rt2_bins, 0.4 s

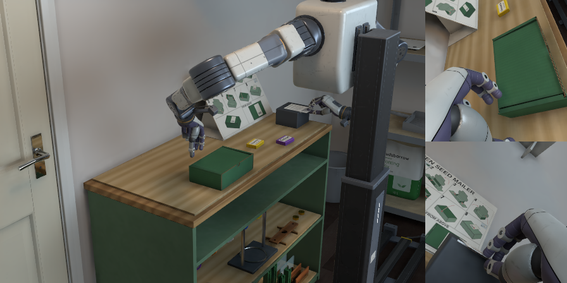R 316 -478 89, 89 0 -45, 45 0 89, 0, tips 15 38 124, 24 52 126, 7 52 126, -10 41 57, -21 40 52. L 379 300 153, -2 5 -100, -32 95 6, 57, tips 15 -11 124, 24 -83 125, 6 -82 125, -10 -40 66, -22 -39 59. Base. Camera -677 1732 903, 53 -76 -38, -82 -57 0

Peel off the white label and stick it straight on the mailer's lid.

0 128 129 164 128 128 128 255 128 128 128 128 128 128 128 128 128 127 130 127 128 129 127 129 125 128 128 128 128 157 128 125 128 128 132 128 128 131 128 128 128 128 128 128 128 128 128 128
